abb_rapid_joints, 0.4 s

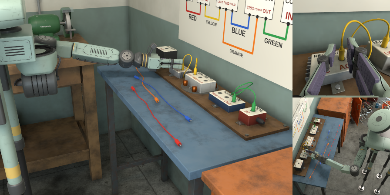R joints -89 94 100 107 45 -6 43, 852 236 78, 97 -22 -12, -22 -98 0, 23. Torso joints 588. Base. Camera 235 -1085 542, 30 86 -41, 94 -33 -1
MoveAbsJ [-89.2,94.0,100.3,106.6,45.1,-6.1,43.1], vmax, fine, tool0;
g_MoveTo 22.8;
Set_torso [588.1];
Set_base [0.0,0.0,0.0];

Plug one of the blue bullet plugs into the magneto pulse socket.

MoveAbsJ [-102.1,83.3,87.3,109.3,44.5,20.1,50.7], vmax, fine, tool0;
Set_torso [590.2];
Set_base [-0.1,0.0,0.0];
